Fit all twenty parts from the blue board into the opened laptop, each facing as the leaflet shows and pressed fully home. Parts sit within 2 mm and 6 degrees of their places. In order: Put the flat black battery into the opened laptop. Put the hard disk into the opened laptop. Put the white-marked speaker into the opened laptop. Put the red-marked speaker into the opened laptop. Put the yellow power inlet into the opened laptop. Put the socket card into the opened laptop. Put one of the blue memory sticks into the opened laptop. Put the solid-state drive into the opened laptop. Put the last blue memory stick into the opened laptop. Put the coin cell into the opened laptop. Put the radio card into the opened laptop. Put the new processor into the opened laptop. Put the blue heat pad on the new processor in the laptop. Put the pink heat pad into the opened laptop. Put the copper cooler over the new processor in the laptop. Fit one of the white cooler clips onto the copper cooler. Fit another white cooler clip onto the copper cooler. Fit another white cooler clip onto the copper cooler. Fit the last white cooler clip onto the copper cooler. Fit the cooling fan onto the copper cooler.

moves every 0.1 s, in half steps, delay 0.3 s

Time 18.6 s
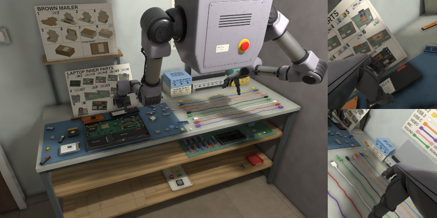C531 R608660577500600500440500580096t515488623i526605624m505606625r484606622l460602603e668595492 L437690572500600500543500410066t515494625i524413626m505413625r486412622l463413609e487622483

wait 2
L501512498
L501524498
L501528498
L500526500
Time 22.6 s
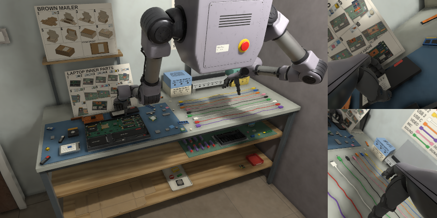C531 R608660577500600500440500580096t515488623i526605624m505606625r484606622l460602603e668595492 L437697570500600500543500410049t515485624i523422625m505422626r486422621l467428609e486622484

L498460499
L498478499
L499492502
hold
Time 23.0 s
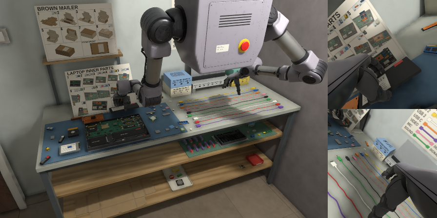C531 R608660577500600500440500580096t515488623i526605624m505606625r484606622l460602603e668595492 L437688571500600500543500410049t515485624i523422625m505422626r486422621l467428609e488623481

hold
L504498485
L509498465
L516500431500502500500
L523500410
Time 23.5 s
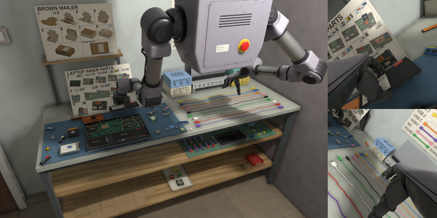C531 R608660577500600500440500580096t515488623i526605624m505606625r484606622l460602603e668595492 L437687571500600500543500410049t515485624i523422625m505422626r486422621l467428609e488623480

L528500394499504497500
L529500393499504497500
L527498392501504498500
L528500394501504498500
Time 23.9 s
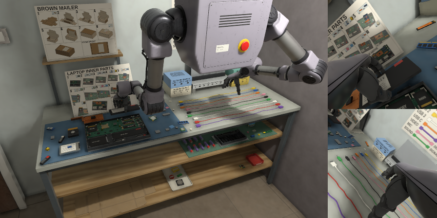C531 R608660577500600500440500580096t515488623i526605624m505606625r484606622l460602603e668595492 L441687555500600500542500409049t515485624i523422625m505422626r486422621l467428609e493627462

L528500394501504498500
L528500394501504498500
L523504405499504497500
L520510424499504497500
